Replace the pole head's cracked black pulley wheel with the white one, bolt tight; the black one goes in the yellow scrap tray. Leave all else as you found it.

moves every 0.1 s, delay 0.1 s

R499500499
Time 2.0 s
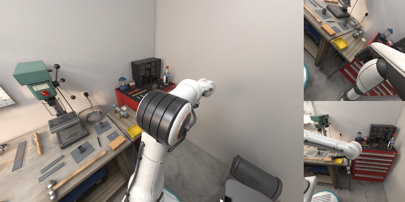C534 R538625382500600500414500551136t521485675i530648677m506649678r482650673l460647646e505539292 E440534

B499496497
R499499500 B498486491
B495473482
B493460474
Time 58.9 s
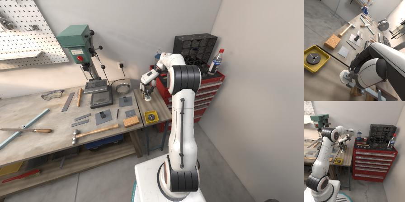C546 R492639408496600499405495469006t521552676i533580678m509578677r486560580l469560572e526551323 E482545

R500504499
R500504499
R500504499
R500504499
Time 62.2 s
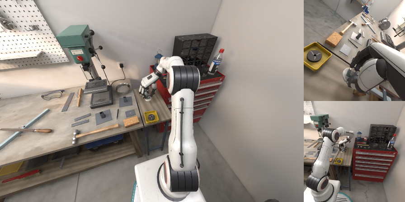C546 R491646407497600499405496469036t521538676i534595678m509595677r486557591l470555582e525551324 E482545

R491494484501500498500
R489498487
R486499490
R484499495
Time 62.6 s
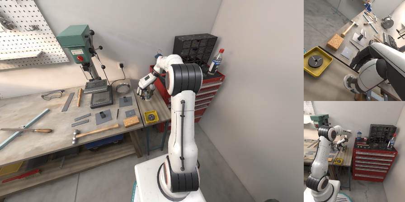C546 R488644402500600500405500469037t521537676i534595678m509595677r486557593l470556584e523547318 E482545

R483499500t501503500
R485499505t500505500
R488499510
R493500514t497504499
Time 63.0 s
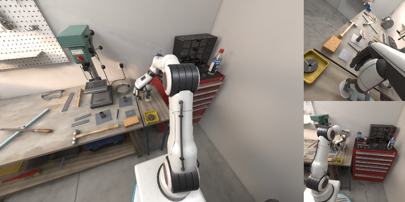C546 R481644402501600500405500470038t524536677i534595678m509595677r486557593l470556584e521547319 E482545

R499499517t496503499
R505499516
R511500513t496498500
R515500508t497496501
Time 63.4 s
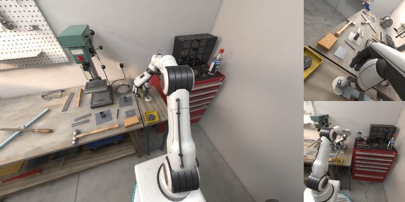C546 R480644409500600500405500469031t522543676i534595678m509595677r486557593l470556584e520552324 E482545

R517500504t498495501
R517500498t499494501
R516499492t501494501
R512499487t502495501
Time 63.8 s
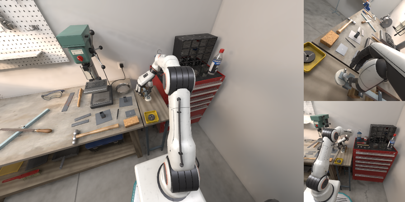C546 R486644411500600500405500469033t518540676i534595678m509595677r486557593l470556584e523553326 E482545

R508499484t503496501
R502499483
R496499483t504500500
R490500485t504502500
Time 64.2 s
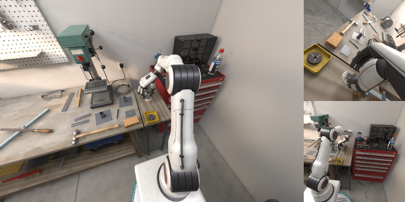C546 R490644405500600500405500469039t519534677i534595678m509595677r486557593l470556584e524549321 E482545

R486500489t504503500
R484499495t503504499
R484499500t502506499
R485499505t500507499
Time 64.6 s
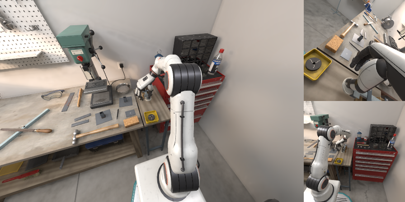C546 R484644401500600500405500469040t523533678i534595678m509595677r486557593l470556584e522547318 E482545

R488499511
R493499514t497505499
R499499516t496503499
R505499515t495501499
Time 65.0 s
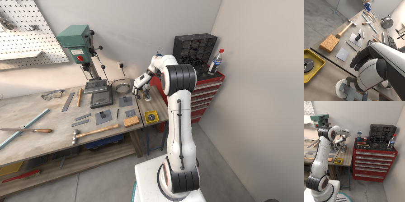C546 R479644405500600499405500470033t526540677i534595678m509595677r486557593l470556584e520550322 E482545

R511500513t495499500
R515500509t496496501
R517500504t497495501
R518500498t499494501
